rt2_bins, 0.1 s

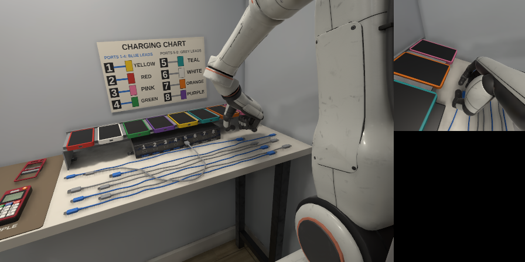R 612 -168 32, 37 5 -93, -7 -99 -8, 5, tips 24 47 155, 25 85 156, 9 61 103, -14 56 92, -30 55 84. Base. Camera -71 268 343, 87 -34 -36, -39 -92 -7

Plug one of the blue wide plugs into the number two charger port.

0 126 130 128 128 128 114 247 128 128 128 128 128 128 128 128 129 128 128 128 128 128 128 128 128 128
